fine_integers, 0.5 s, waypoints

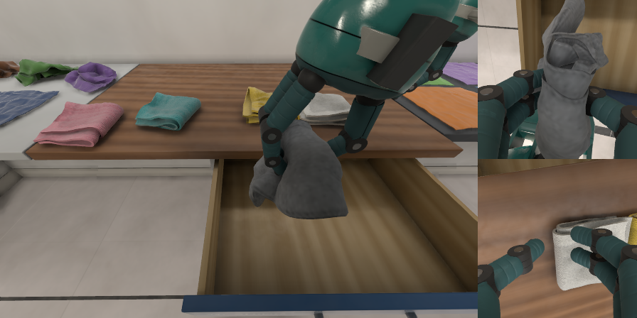R 525 -297 900, 1 23 -97, 8 97 23, 25, tips 0 -21 145, 12 21 147, -12 20 146. L 327 -59 900, 1 25 -97, 0 -97 -25, 13, tips 0 19 144, 12 -11 146, -12 -11 146. Base. Head 0 45. Camera 189 0 1037, 71 0 -71, 0 -100 0
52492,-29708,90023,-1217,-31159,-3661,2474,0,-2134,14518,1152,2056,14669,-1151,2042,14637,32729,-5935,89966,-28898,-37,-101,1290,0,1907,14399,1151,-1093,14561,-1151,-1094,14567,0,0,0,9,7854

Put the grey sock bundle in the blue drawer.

52493,-29690,90043,-1214,-31161,-3667,2464,0,-2150,14487,1151,2047,14674,-1152,2033,14643,30423,-11737,84193,-28515,-12,-60,0,0,1398,14234,1152,-776,14450,-1151,-648,14397,-24,-2,-3,13,7852
